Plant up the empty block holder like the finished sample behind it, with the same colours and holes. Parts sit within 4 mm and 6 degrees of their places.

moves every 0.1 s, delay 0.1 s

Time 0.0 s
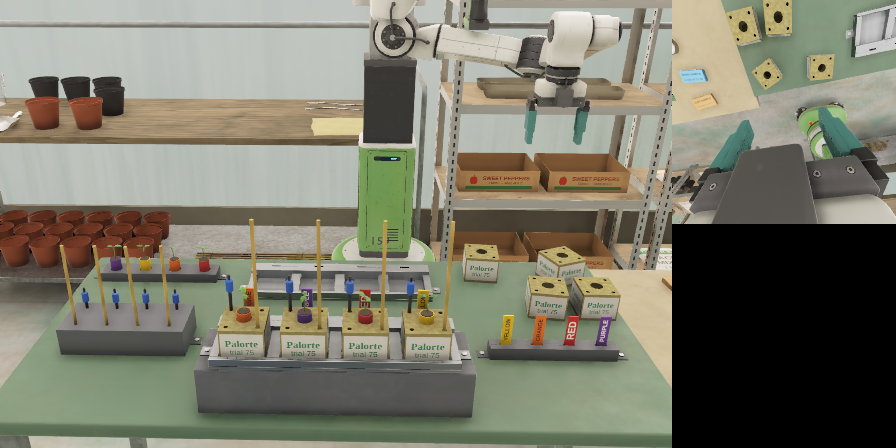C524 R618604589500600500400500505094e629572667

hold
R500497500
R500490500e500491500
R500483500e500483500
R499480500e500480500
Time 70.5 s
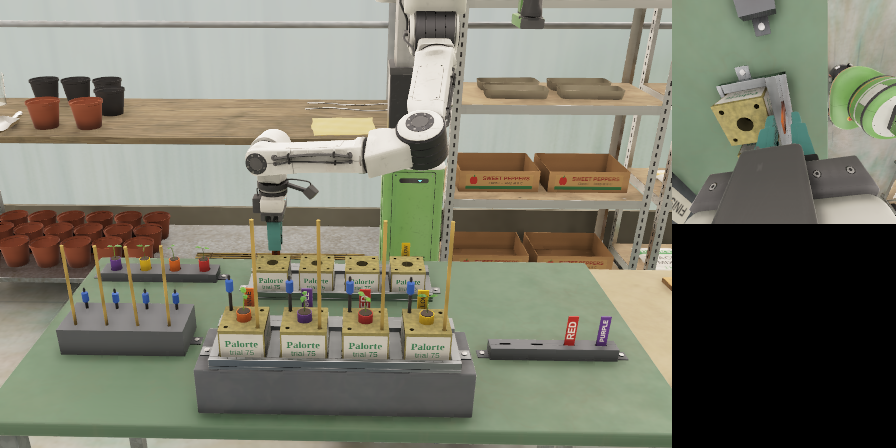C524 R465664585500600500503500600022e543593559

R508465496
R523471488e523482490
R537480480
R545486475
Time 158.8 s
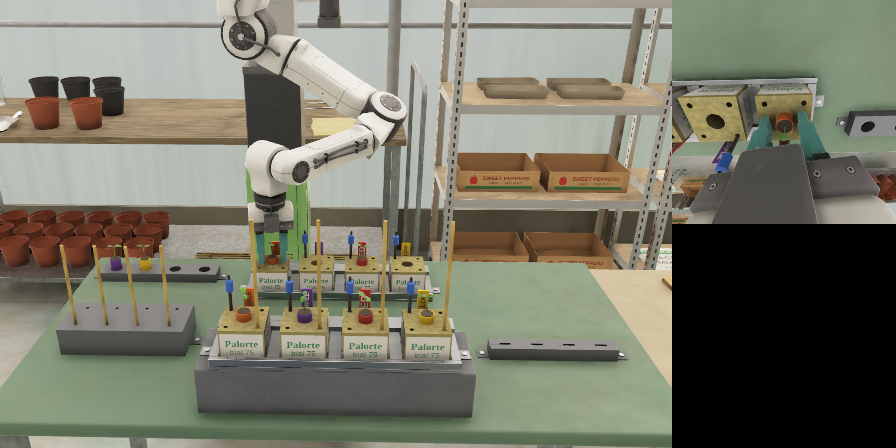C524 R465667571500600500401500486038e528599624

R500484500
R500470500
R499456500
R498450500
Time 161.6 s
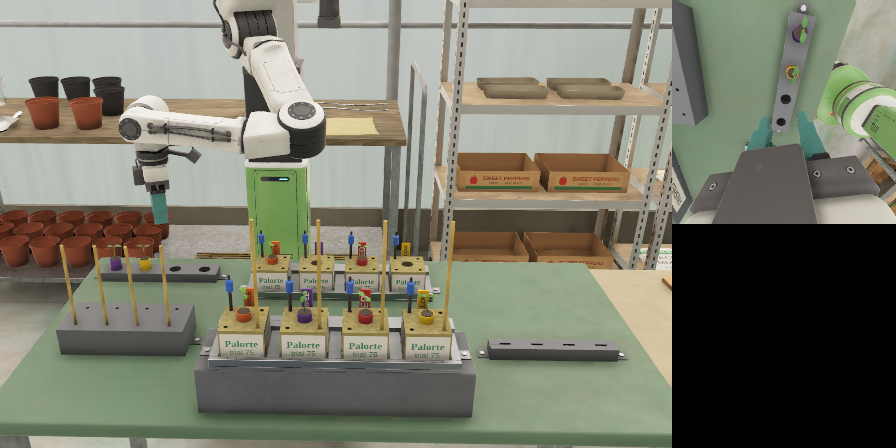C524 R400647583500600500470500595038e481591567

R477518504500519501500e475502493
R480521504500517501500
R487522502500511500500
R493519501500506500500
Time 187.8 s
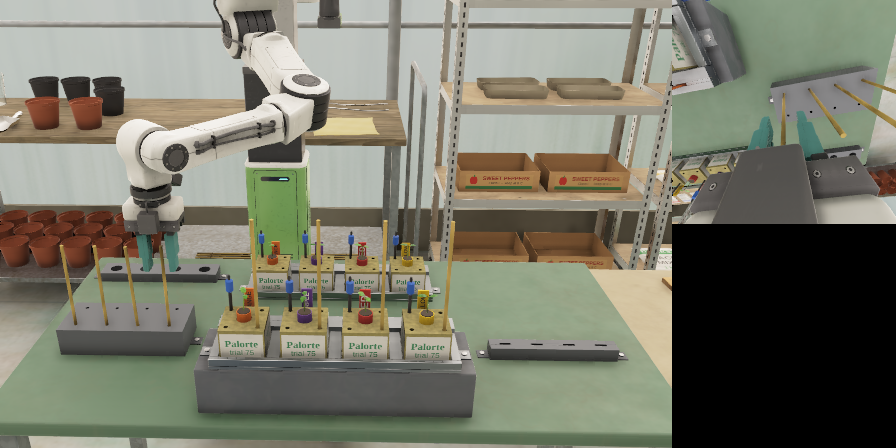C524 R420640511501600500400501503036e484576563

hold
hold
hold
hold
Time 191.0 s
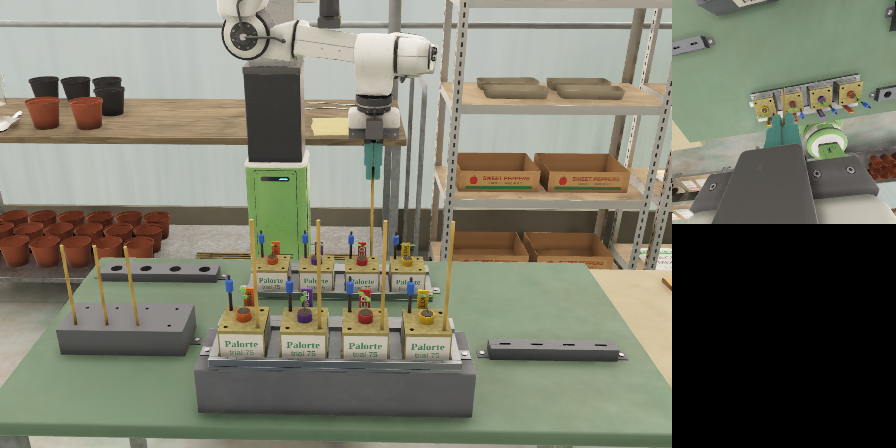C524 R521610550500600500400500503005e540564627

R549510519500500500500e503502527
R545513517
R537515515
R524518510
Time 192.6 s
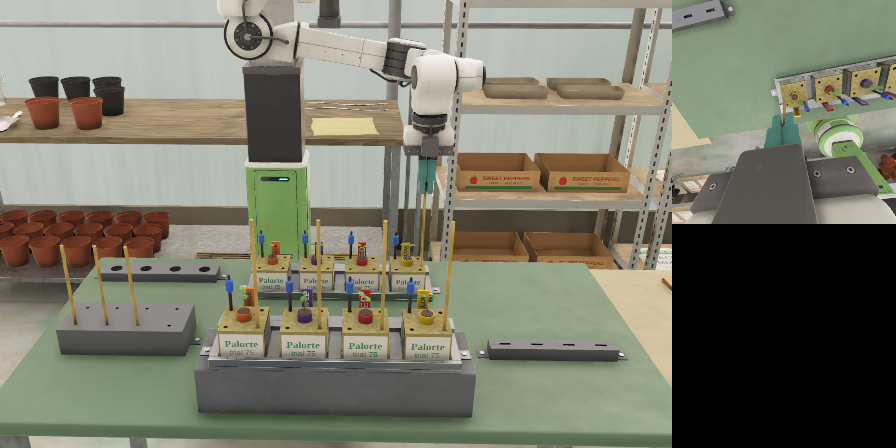C524 R546622560500600500400500503005e541569642

R500504504
R500504502
R499505501
R499506500
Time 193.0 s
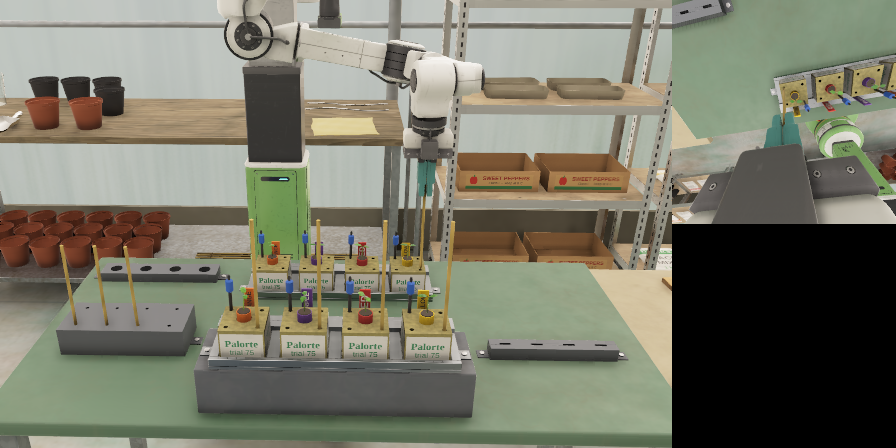C524 R546624561500600500400500503005e541571644

R500506500
R500505500
R500505500
R500505501
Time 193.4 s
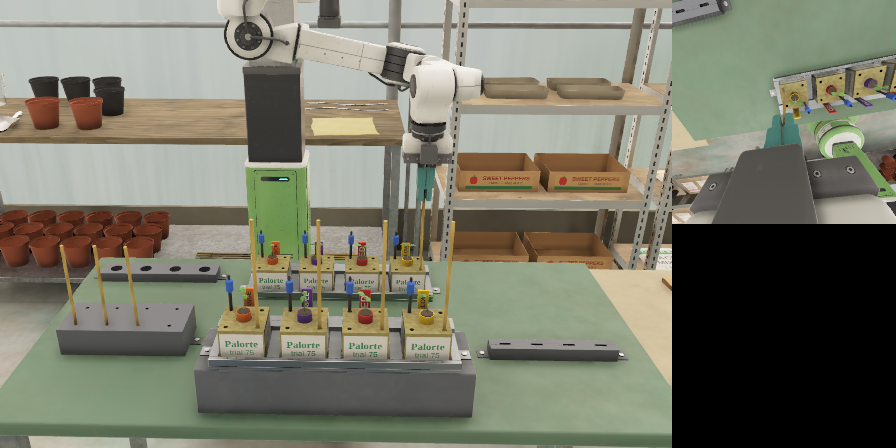C524 R546626561500600500400500503005e541572644

R500505501
R500505500
R500506500
R499506500e500500500
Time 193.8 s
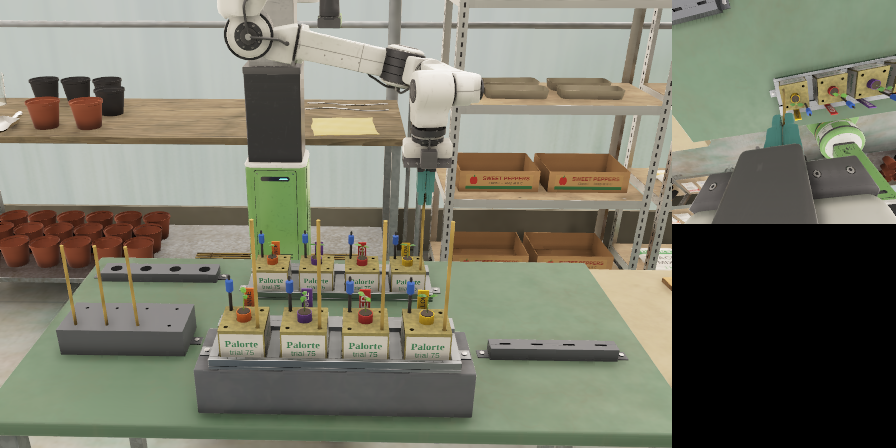C524 R546628561500600500400500503005e540574644

R499506500
R500505500
R500504500
hold
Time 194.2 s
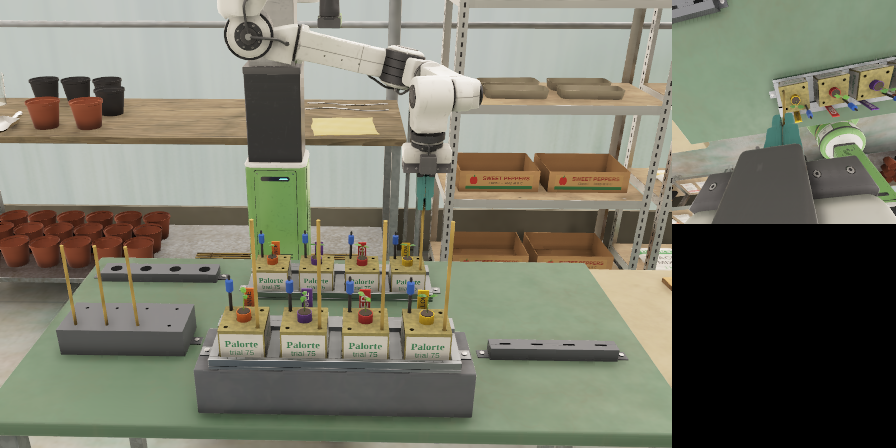C524 R546631561500600500400500503005e540574644

hold
R500500500500500500519
hold
hold
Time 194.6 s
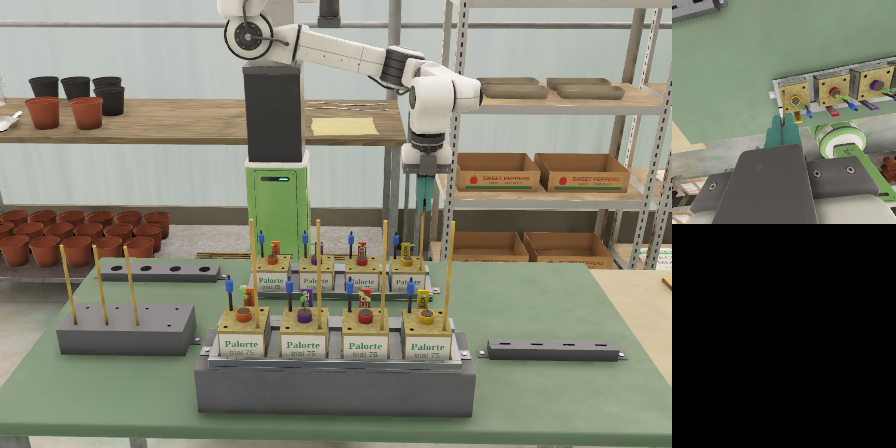C524 R546631561500600500400500503005e540574644

hold
hold
hold
hold
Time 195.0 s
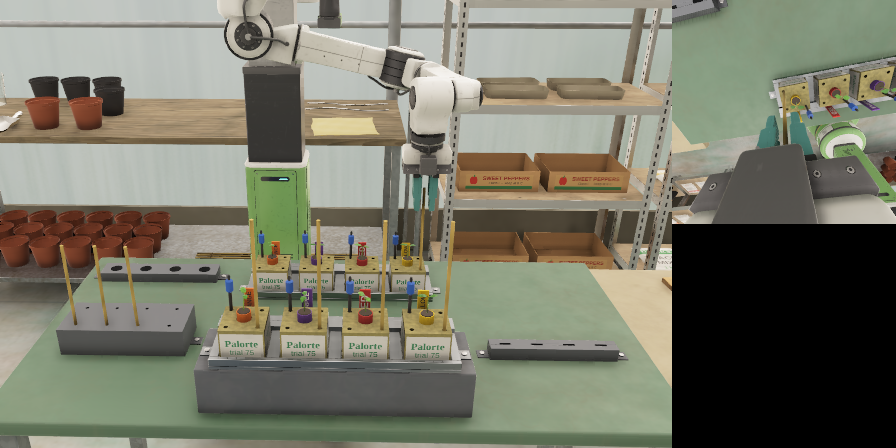C524 R546631561500600500400500503024e540574644

hold
R500498500
R500487500
R500474500
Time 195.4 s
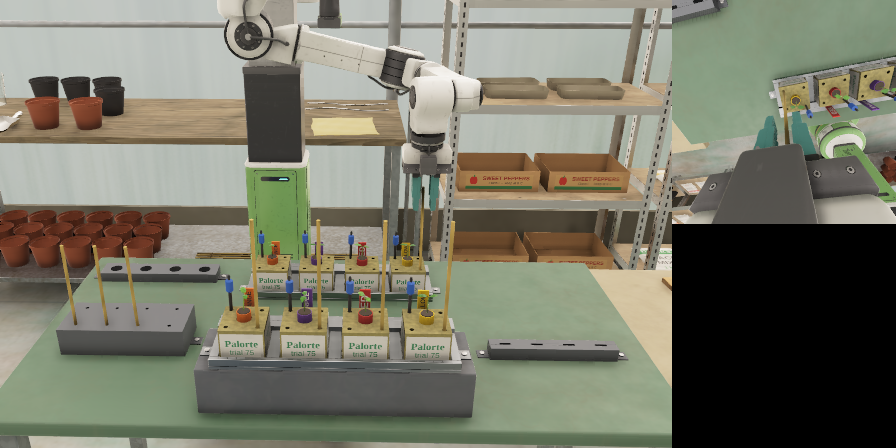C524 R546631561500600500400500503024e540574644

R499464500
R497461499e504477498
R484466495
R469474489
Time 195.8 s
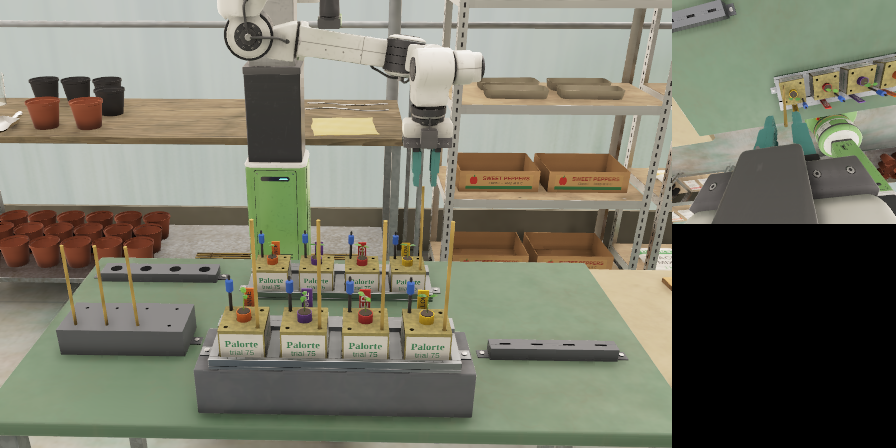C524 R545616561500600500400500503024e541567643

R457483484
R452489483
R449492482e497497473
R448494481e496495470
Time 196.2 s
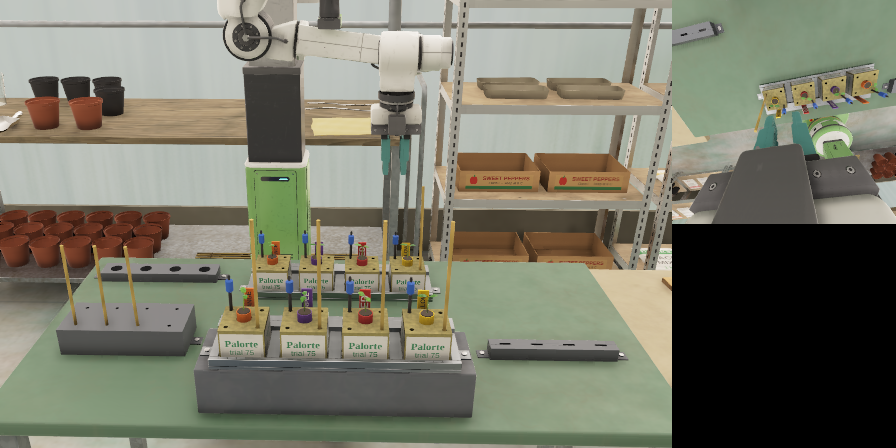C524 R526609554501600500400501503024e541564636

R448496481e493504466
R448497482
R448498482
R448498481
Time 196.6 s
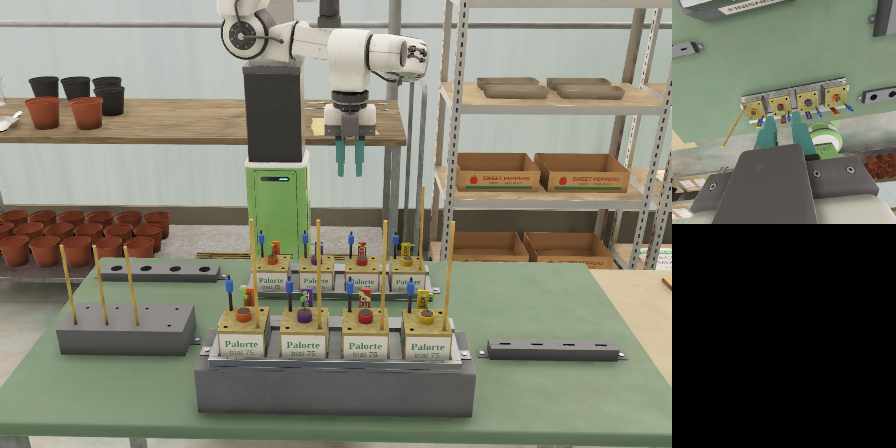C524 R504607547501600500400501503024e538565622

R448499481
R448500481e483499460
R448501481e480496459
R448501481
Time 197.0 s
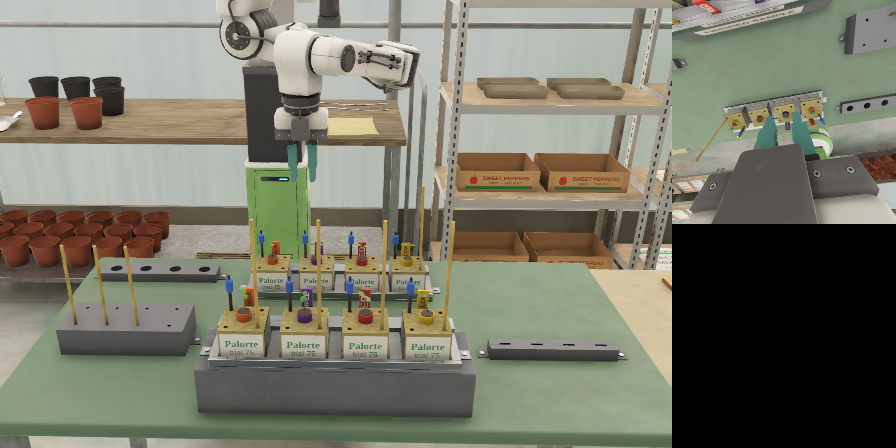C524 R482607539501600500400501503024e532565605

R448501482e475499461
R448503482e473495462
R448503481e470493462
R448504481e468497464
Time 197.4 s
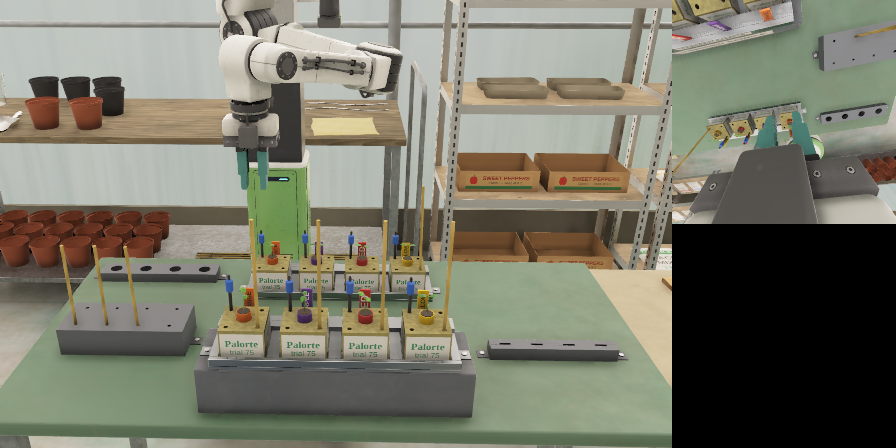C524 R459608531501600500400501503024e521564588

R449505482e465500466
R449505482e461501467
R449507481e459501469
R449508481e458503472
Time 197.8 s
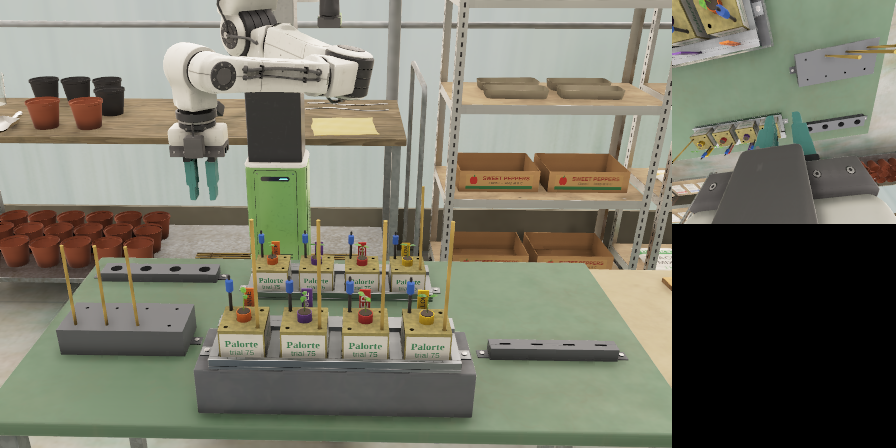C524 R437610523501600500400501503024e505563572

R449510482e457503475
R449512483e456503478
R452517483e456505481
R457522485e460509486
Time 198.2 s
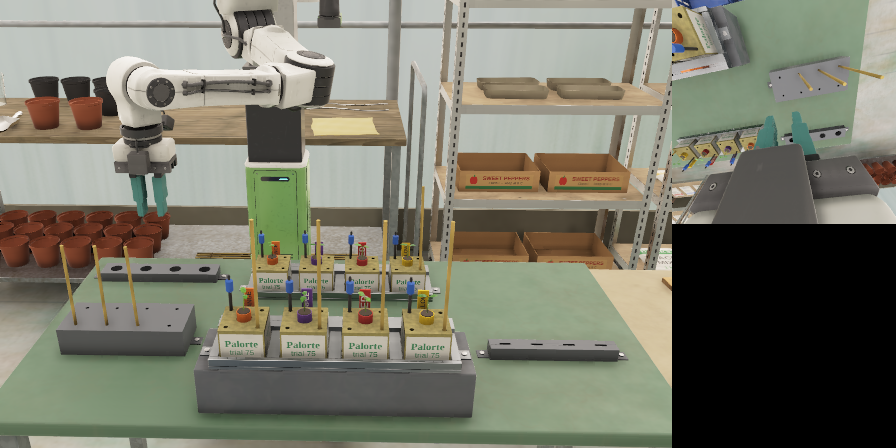C524 R415615515501600500400500503024e486564561

R472531490e473515493
R488537495e487519499
R498538498e497520503
R500535500e498518503
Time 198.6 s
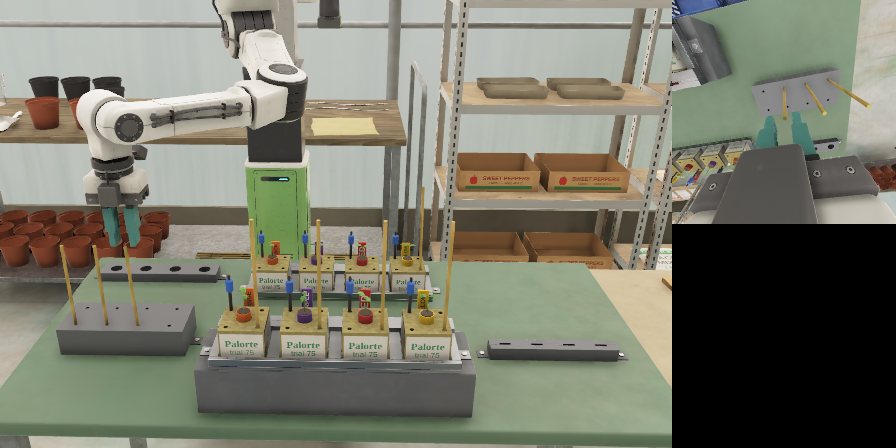C524 R405629512501600500400501503024e474570558

R500527501
R500518500
R500508500
hold
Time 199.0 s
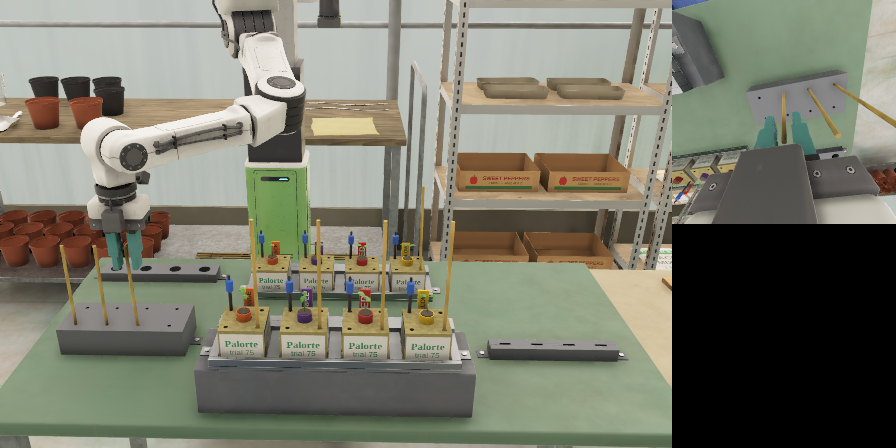C524 R405640512500600500400500503024e473576559

hold
R501500500
hold
hold
R500499501500500500476
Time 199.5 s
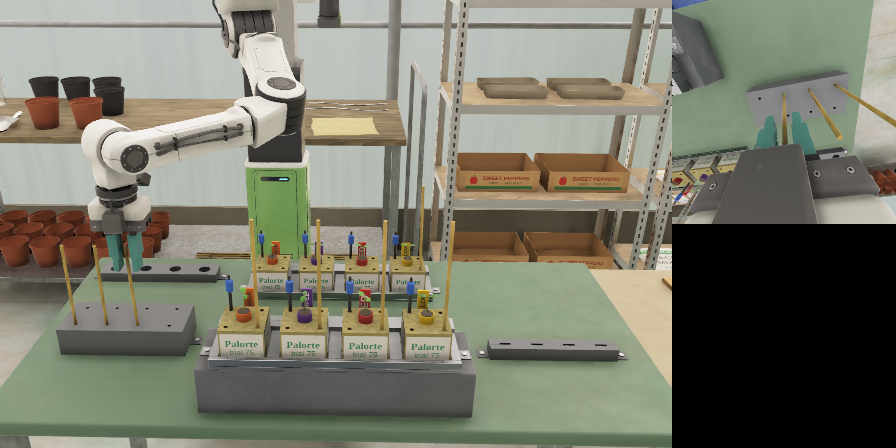C524 R405640512500600500400500503024e473576559

hold
hold
R500500500
hold
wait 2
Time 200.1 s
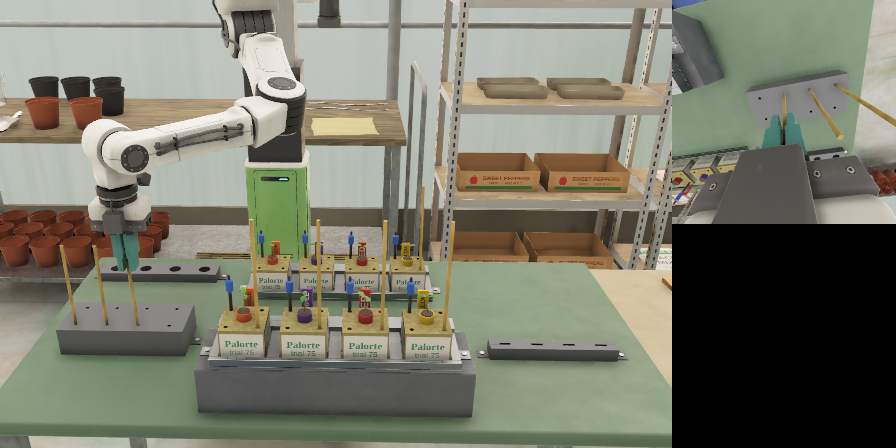C524 R405640512500600500400500503006e473576559

hold
R500492500
R500480500
R501466500
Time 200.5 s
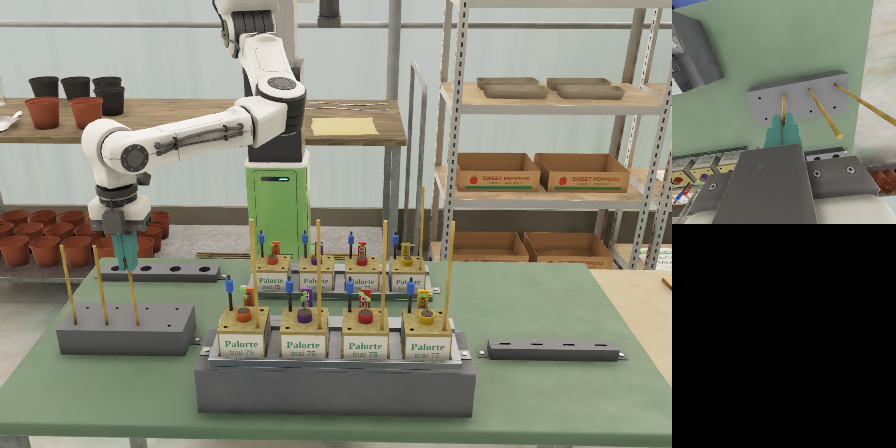C524 R405639512500600500400500503005e473576559

R500454500e503475496
R507453503e509474498
R518460508e521480504
R532471514e533487510
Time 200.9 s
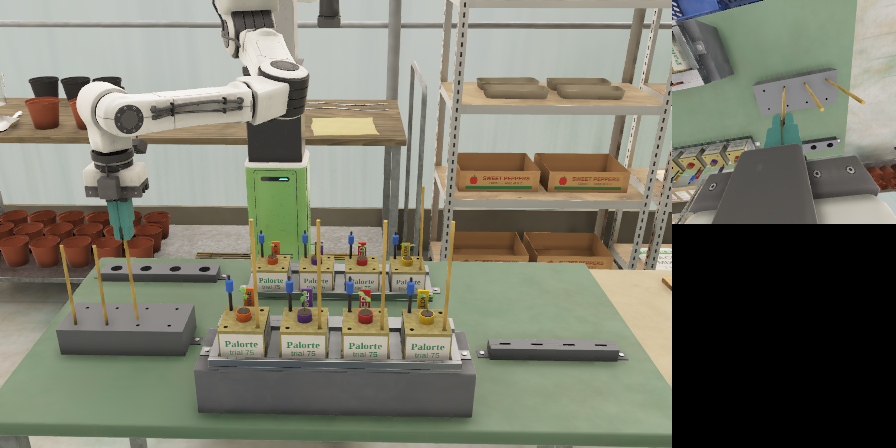C524 R406622512500600500400500503005e475567558

R542478519
R548485521
R550489522
R551492523e545499528
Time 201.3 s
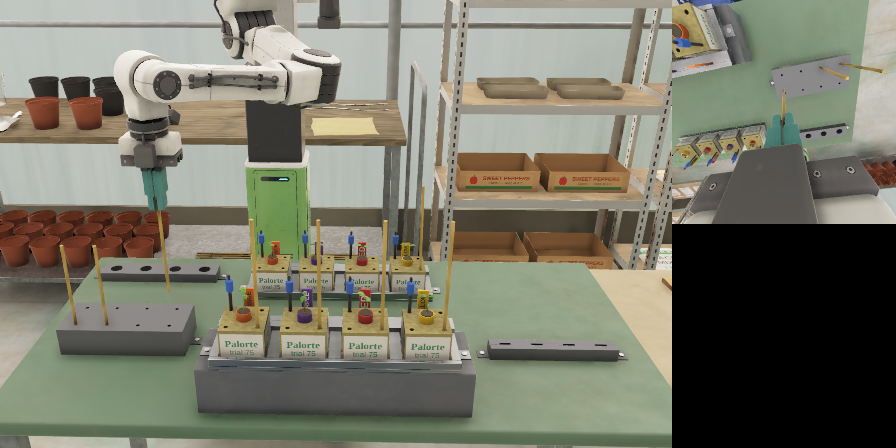C524 R423612519500600499400500503005e492563564

R552494523e545498532
R552495522e542499534
R551496522e539501536
R551497523e536502538
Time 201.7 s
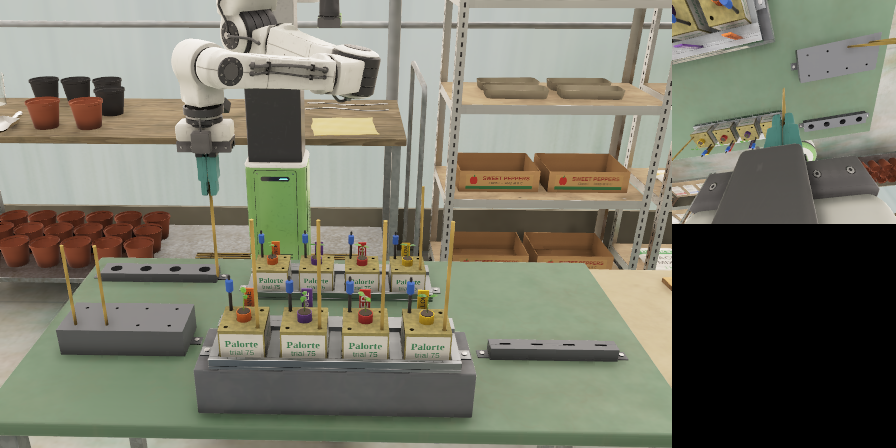C524 R445609528500600499400500503005e511563577

R552498523e534502541
R552499523e532500543
R551500522
R551501522
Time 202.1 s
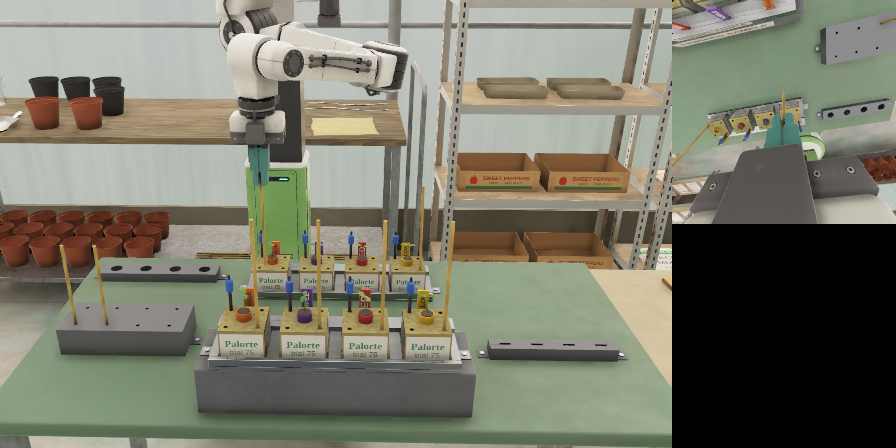C524 R467608538500600499400500503005e526564594

R551502522
R552504523e519501546
R552504523
R551506522e514496546
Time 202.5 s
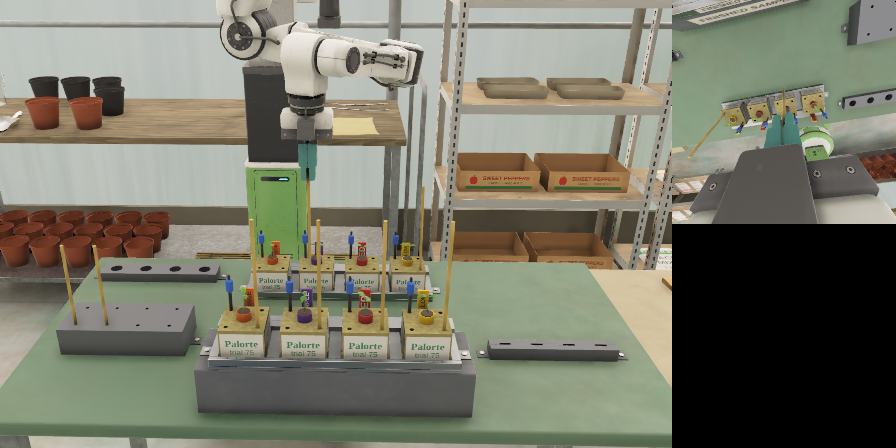C524 R489609547500600500400500503005e536565614

R551509522e511491544
R548511521e508492540
R543514519e505499535
R532517514
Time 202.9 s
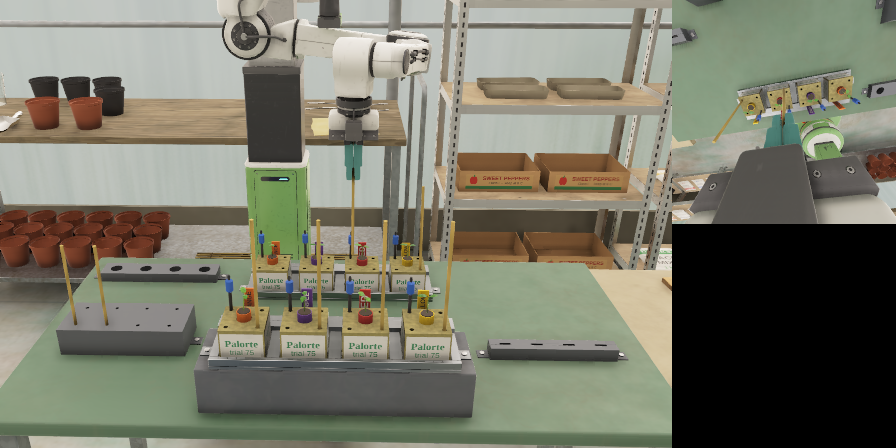C524 R511613556500600500400500503005e541563633

R519519508
R508516503
R502509501
R501503501
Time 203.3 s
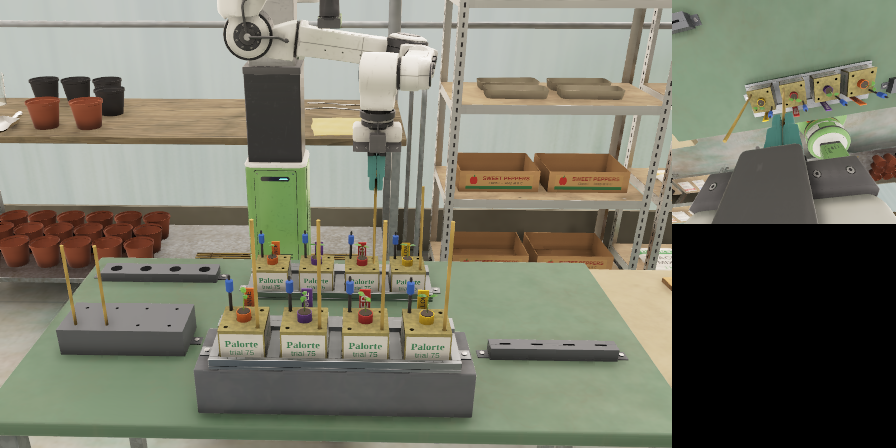C524 R521620560500600500400500503005e541566640

hold
hold
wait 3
R499501500
R499503502
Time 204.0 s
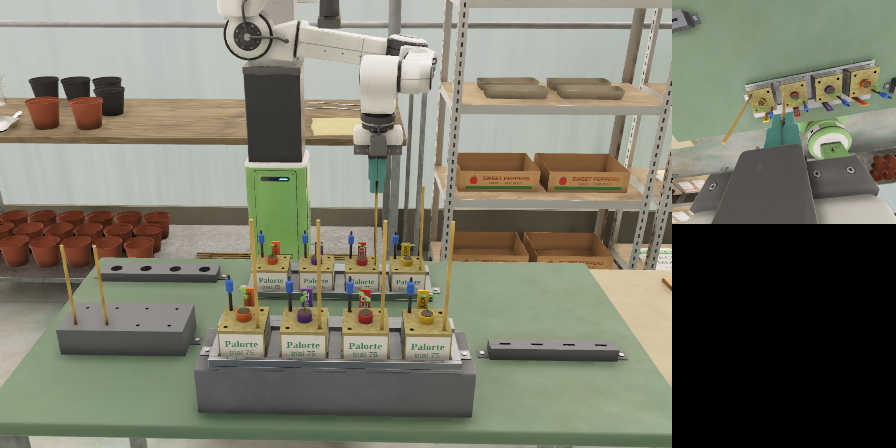C524 R521621560500600500400500503005e541567640

R499504503
R499503504
R499503503
R500505502
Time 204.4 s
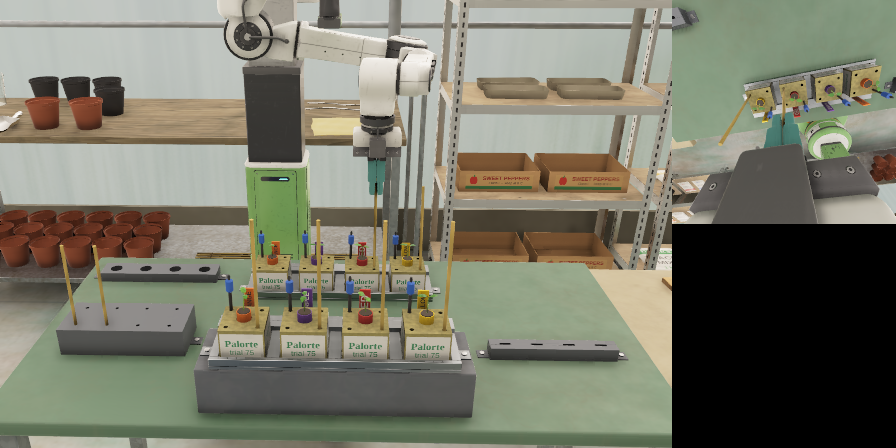C524 R521623561500600500400500503005e541568641

R500506501
R500506500
R500505500
R500505500
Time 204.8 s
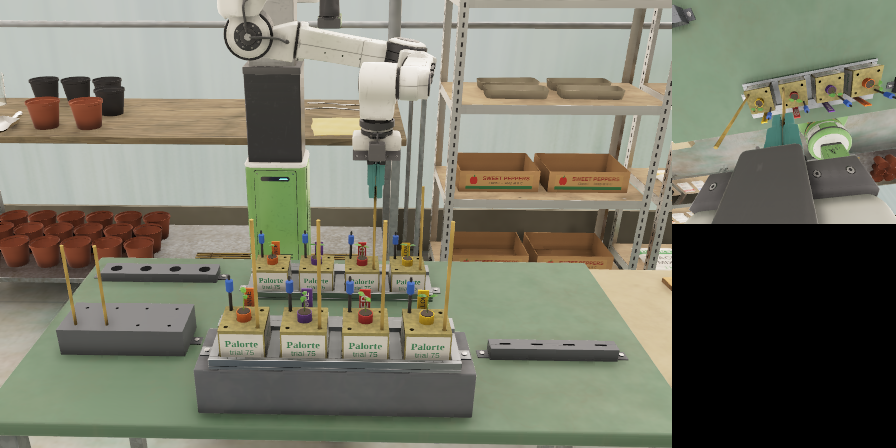C524 R521625562500600500400500503005e541569642

R500505501
R500506501
R500506500
R500505500
